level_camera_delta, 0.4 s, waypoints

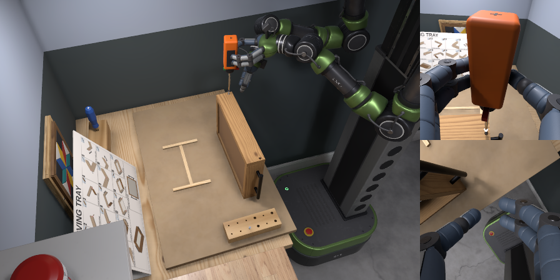R 107 918 1033, -28 96 -8, 23 15 96, 21, tips 0 -20 145, 12 19 147, -12 18 147. L 59 702 941, -97 15 -20, -19 3 98, 36, tips 0 27 145, 12 -26 145, -12 -26 145. Base. Camera 1951, -2 77 64, 100 3 0

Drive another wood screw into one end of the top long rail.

R499500500500500499499i500500500m500500500 L499499500500500500486t500464485i500530488m500530488 B500500500
